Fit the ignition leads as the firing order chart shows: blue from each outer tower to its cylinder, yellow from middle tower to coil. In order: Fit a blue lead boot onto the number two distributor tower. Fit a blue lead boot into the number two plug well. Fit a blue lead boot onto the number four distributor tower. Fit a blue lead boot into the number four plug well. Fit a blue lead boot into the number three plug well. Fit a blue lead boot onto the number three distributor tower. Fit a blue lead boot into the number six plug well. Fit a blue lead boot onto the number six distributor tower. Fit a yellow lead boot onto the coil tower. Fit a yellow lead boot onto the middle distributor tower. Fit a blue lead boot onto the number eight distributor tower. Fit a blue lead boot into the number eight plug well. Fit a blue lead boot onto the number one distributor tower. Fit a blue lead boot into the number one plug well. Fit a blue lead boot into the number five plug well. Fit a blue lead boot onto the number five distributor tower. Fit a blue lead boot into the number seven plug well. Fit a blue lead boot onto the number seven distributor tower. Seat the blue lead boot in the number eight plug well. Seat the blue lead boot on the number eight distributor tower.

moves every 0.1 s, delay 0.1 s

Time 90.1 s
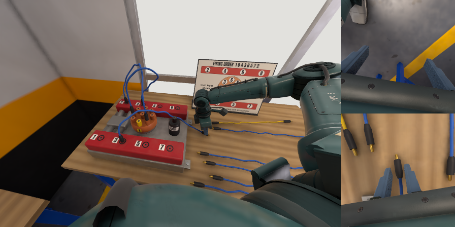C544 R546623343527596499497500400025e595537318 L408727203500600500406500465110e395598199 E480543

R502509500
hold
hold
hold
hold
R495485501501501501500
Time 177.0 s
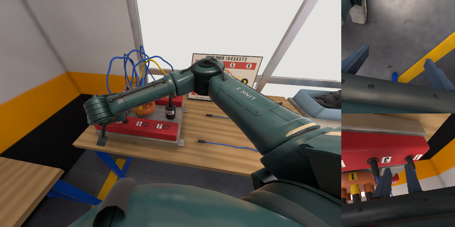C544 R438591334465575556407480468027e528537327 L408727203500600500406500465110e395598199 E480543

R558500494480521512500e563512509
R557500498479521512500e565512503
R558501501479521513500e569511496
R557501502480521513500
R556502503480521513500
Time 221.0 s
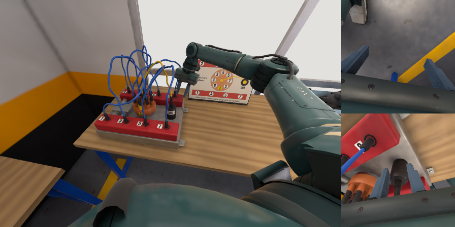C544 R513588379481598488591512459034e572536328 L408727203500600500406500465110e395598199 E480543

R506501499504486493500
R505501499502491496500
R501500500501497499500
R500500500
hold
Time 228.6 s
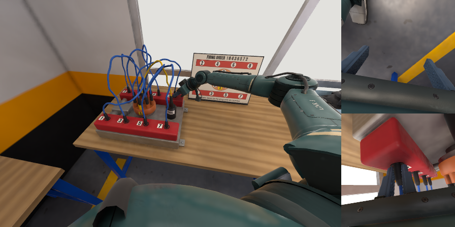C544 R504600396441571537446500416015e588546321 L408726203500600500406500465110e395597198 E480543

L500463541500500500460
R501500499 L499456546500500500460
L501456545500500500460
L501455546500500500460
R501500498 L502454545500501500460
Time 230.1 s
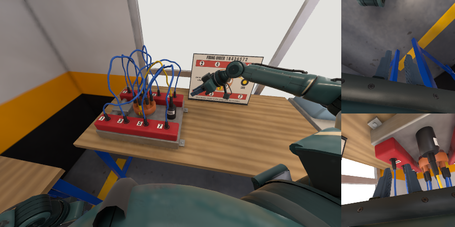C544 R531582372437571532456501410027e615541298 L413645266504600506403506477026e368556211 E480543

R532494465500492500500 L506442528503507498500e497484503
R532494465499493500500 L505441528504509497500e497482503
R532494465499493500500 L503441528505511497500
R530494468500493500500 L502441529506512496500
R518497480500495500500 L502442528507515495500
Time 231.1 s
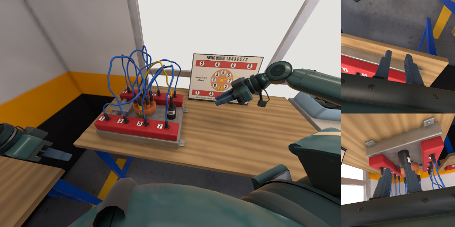C544 R550579352433571522470501405027e626539276 L415580295530593523409520537026e367541216 E480543

Re500501500 L497440526512526492500e501489519
L496443524512524493500e502489521
L498465515507515495500e502493516
L500489505502505498500
hold
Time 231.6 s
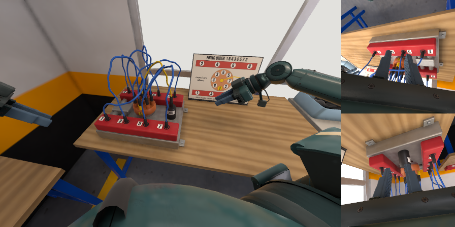C544 R550579352433571522470501405027e626540276 L414558304547585523430520568026e368537224 E480543

hold
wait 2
R500501500
R500502500
hold
hold
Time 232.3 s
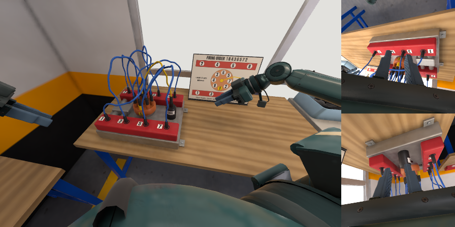C544 R550580352433571522470500405027e626540276 L414558304547585524429520568026e368537224 E480543

hold
B504499500
B516498500
B532495500
B544493500
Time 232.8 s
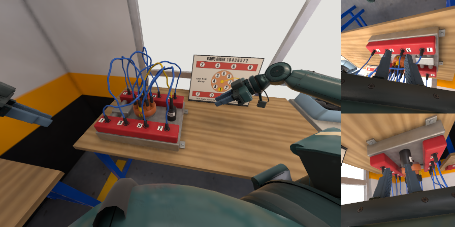C543 R550579352433571522470501405027e626540277 L414558305547585524429520568026e367537225 E480543

B548493500
B544494500
R500499500 B531496500
L500499498 B514498500
hold
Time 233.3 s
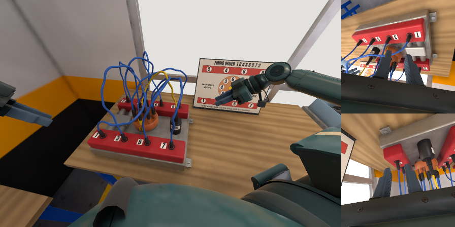C544 R550580352433571521470500405027e627539274 L414558304547585523429521568026e368537222 E480543

hold
hold
hold
hold
hold
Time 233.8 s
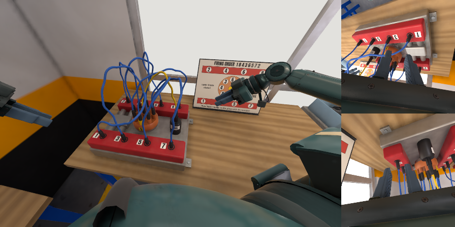C544 R550580352433571522470500405027e626540276 L414558304547585524429520568026e368537224 E480543

L511502518505510497500
L521504537510521494500
L526506545511524493500
L525505543511524493500
L525504541511524493500
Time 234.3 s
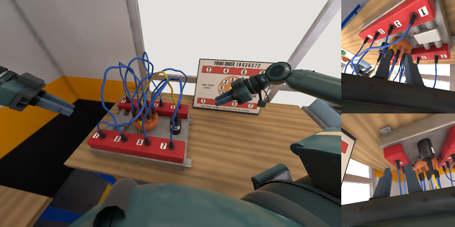C544 R550580352433571522470501405027e626540276 L424560322562576517458514590026e373541243 E480543

L526506541511523493500
L529512536510520494500e526509541
L533519528508516495500e524508532
L535524518505509497500e519513522
L535528510503504499500e514517514
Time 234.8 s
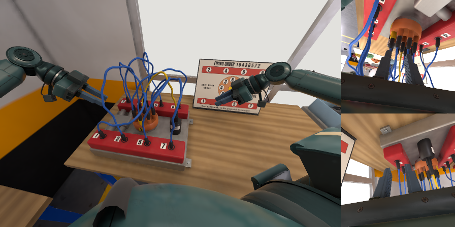C544 R550580352433571522470501405027e626540276 L440568339574567506491501600026e386548264 E480543

L530526505e509515507
L523520502e506510505
L512511500500500500500e503505502
L503503500e501501501
Le500500500
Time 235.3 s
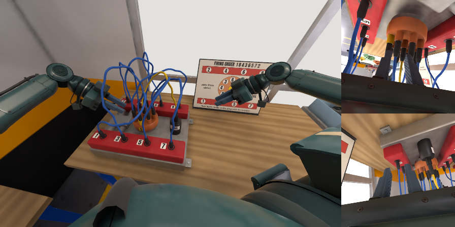C544 R550580352433571522470501405027e626540276 L451577341574567505493500600026e389552266 E480543

L500500500
L501501500
L507507500
L515512500500500499500
L517514500
L516514500
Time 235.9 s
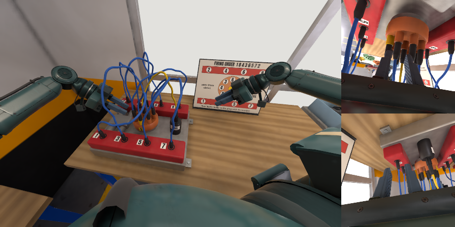C544 R550580352433571522470500405027e626540276 L455580341574567505493500600026e391555267 E480543

L513512500
L510509501
L505504501
L501501500
hold
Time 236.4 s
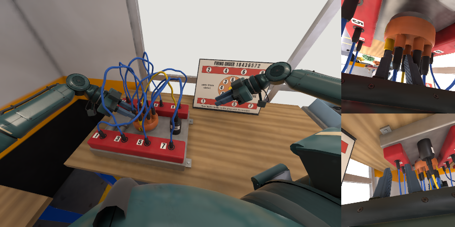C544 R550580352433571522470500405027e626540276 L460585341574567505493500600026e392557268 E480543

L499500500501500500473
hold
L500500500
hold
hold
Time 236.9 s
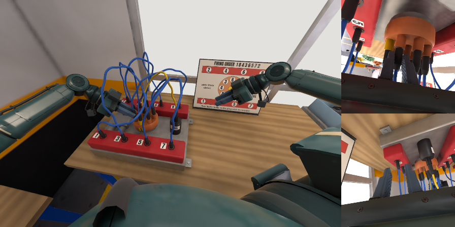C544 R550580352433571522470501405027e626540276 L460585341574567506493500600015e392557268 E480543

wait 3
L500505501
L500509501
L499512501
L499514501e499500499
L499515501e499500499
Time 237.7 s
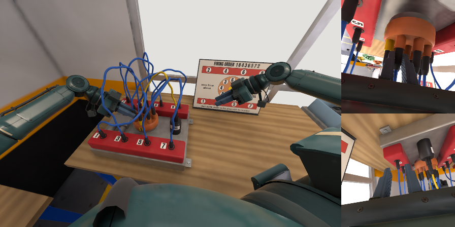C544 R550580353433571522470501405027e626540276 L460585341576565506493499600014e392558268 E480543

Le501504500
hold
hold
L500507501
L501500501
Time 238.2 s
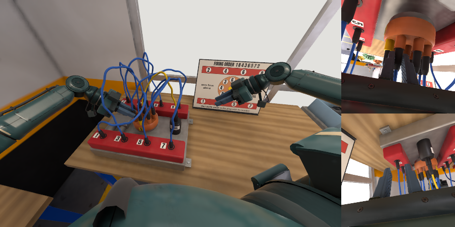C544 R550580353433571522470501405027e626540276 L460585341575565506493499600014e392557268 E480543

L501498501499499502500
hold
hold
hold
L500498501500500500511
hold
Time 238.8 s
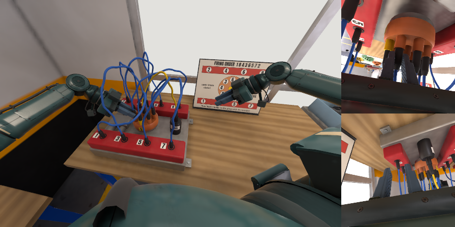C544 R550580352433571522470501405027e626540276 L460585341574567506492500600014e392556268 E480543

hold
hold
L498499499
L489491499
L478480499
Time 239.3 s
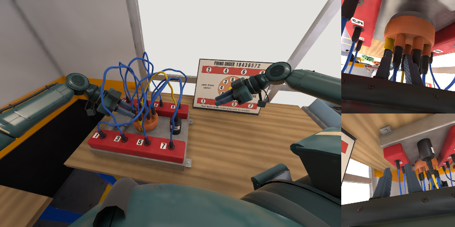C544 R550580352433571522470500405027e626540276 L459584341574567506492500600025e391556268 E480543

L467471498
L460466497
L459464496500499500500e488480491
L458465496500497500540e487479488
L456468491500492500540
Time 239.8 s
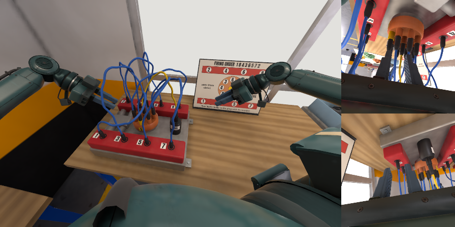C544 R550580352433571522470500405027e626540276 L442569339574567507492500600025e386549264 E480543

L456473486500487500539
L455478481500480500500
L457483480500477500500
L474491486500485500500
L492498496
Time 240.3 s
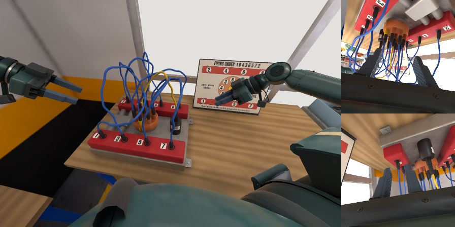C544 R550580352433571522470501405027e626540276 L416554330568567530460499592070e373543243 E480543

hold
hold
hold
hold
hold
